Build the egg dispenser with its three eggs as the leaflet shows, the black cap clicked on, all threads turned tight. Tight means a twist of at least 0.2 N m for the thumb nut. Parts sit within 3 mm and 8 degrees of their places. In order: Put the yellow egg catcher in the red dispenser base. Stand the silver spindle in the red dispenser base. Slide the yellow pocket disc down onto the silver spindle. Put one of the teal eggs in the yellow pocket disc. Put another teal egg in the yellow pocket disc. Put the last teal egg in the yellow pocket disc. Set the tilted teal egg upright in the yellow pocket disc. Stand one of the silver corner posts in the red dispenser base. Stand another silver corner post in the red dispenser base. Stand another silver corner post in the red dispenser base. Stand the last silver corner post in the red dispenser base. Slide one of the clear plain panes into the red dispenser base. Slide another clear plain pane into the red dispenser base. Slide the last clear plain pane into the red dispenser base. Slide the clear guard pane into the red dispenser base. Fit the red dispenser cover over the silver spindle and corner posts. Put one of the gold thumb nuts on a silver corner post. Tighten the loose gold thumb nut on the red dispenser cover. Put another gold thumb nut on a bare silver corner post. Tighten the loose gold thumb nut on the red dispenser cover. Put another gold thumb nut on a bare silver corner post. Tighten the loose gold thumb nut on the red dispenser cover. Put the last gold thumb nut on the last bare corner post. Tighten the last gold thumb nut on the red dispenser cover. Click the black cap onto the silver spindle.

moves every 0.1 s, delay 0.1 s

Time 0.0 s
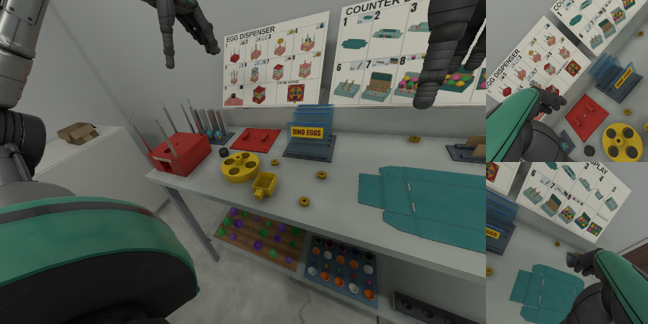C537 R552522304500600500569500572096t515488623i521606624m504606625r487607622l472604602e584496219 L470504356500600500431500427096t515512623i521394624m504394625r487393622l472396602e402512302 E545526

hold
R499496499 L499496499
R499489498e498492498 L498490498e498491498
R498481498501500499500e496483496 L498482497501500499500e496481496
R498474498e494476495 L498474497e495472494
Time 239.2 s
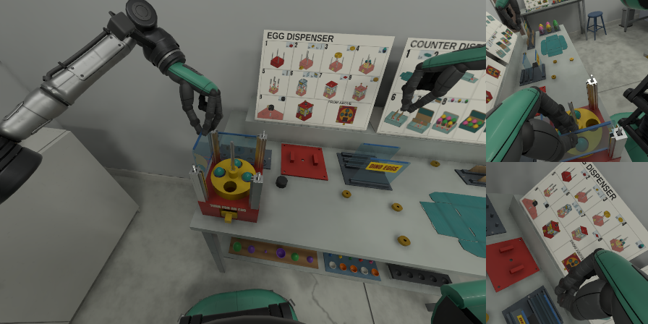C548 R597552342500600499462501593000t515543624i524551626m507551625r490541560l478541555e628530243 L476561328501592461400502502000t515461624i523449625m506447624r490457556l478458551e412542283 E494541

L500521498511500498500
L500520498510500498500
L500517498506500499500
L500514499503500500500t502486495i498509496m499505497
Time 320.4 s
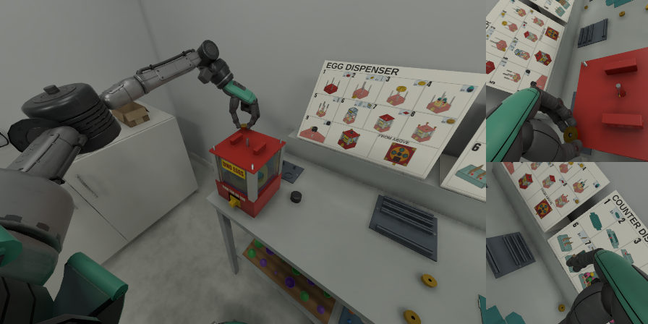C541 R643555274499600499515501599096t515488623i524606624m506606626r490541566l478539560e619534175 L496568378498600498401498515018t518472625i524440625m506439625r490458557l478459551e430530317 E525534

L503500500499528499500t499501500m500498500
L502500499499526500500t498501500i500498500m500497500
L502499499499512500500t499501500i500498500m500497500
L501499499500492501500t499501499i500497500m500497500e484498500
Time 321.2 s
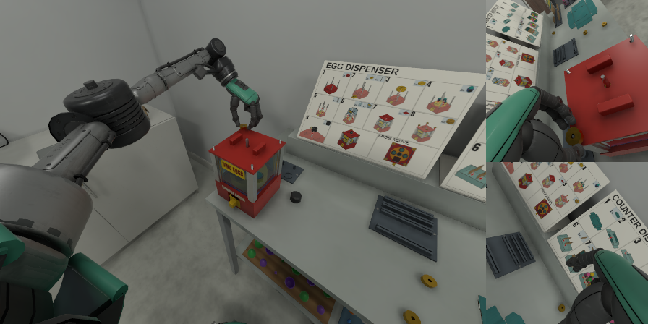C541 R643555274499600499515501599096t515488623i524606624m506606626r490541566l478539560e619534175 L496568378498600498406499535028t518478624i524435625m506434625r491459558l478460552e438530319 E525534

L500499501501449501500
L499499499501447500500
L499499500502449500500
L499499500502450500500e481487490
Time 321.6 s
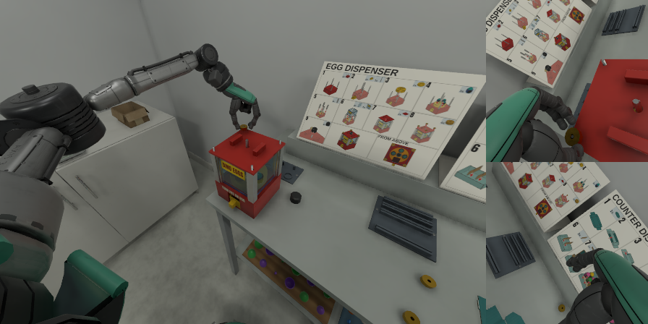C541 R643555274499600499515501599096t515488623i524606624m506606626r490541566l478539560e619534175 L496569379498600497405497469028t517477624i524435625m506434625r491459558l478460552e419529313 E525534

L500499500501450501500i500499500m500499500r500500501l501500501
L499500500501448501500
L499499501501446501500t499498500i500498500m500499500r499501502l500500502
L499499501501444502500t498495500i500504500m500504500r499501508l500501507e525486509
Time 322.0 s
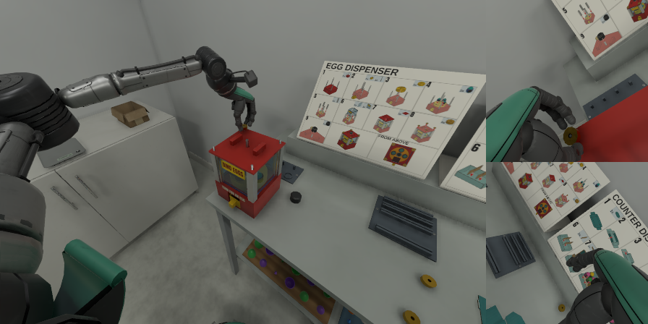C541 R643555274499600499515501599096t515488623i524606624m506606626r490541566l478539560e619534175 L496569378499600497450497413027t517476624i524435625m506433625r491459559l479460553e414523310 E525534

L499499500501443502500
L499499500502442503500t498495500m500505500e544487513
L499500500501441503500t500497500i499500500m500500499r500499501
L500499499501462502500t501492498i499502499m500502499r500499498l500500498
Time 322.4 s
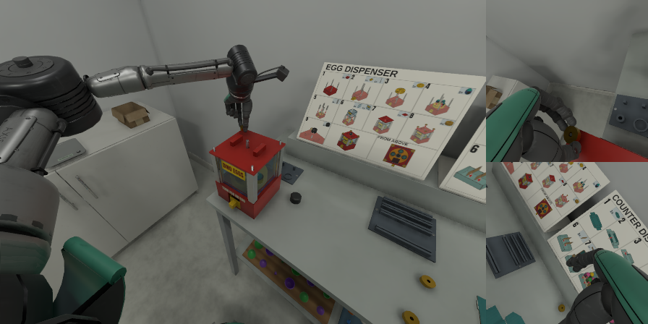C540 R643556275499600499515501599096t515488623i524606624m506606626r490541566l478539560e619534175 L495569379500600498530498404021t515473625i524437625m506436625r490460566l479461560e427519315 E525534

Re500501500 L500500499500507501500t502486496i499505498m500505498r500500497l501500497e496499499
L499500500499532501500t502487496m500507497r500500497
L498499500499523500500t502487496i499507498m500508497r500500497l501499497
Lr500500497
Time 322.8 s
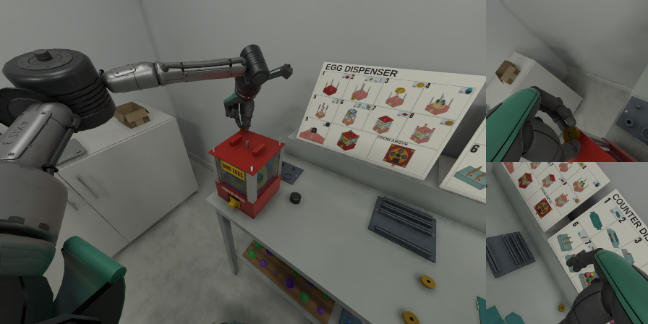C541 R643556275499600499515501599096t515488623i524606624m506606626r490541566l478539560e618534175 L495569379499600498538499407019t516471624i523438625m506437625r490460564l479461557e430518315 E525534

L500500501500501500500t499487496r500500497l500500498
Lm500506498r500500497l500500498
hold
L500499500499511500500r500499497l500499498
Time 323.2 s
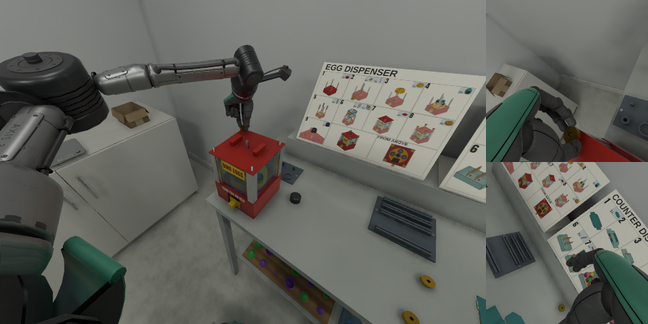C540 R643556275499600499515501599096t515488623i524606624m506606626r490541566l478539560e618534175 L495569379499600498531499405018t517471624i523439625m506437625r490460560l479460554e428519315 E525534

L501500501499533500500
Re500501500 L501500501499550499500e466508489
L500500500499555498500i500505499r500499498l500499498
L501500500499555498500
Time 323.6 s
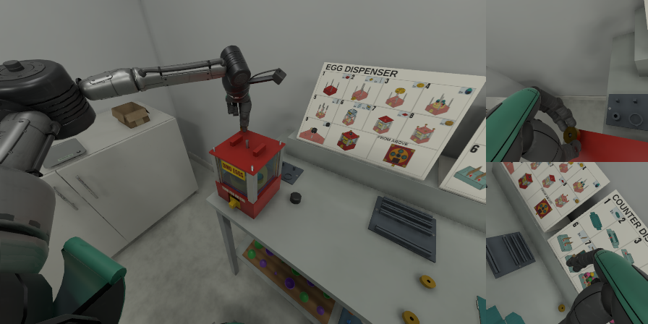C540 R643556275499600499515501599096t515488623i524606624m506606626r490541566l478539560e619534175 L495569379498600497491497400018t516472624i523439625m506438625r490459557l479459552e420521312 E525534

L502500501499553498500
L502500501499551498500r499498499
L502500501499550498500
L502501501499551498500
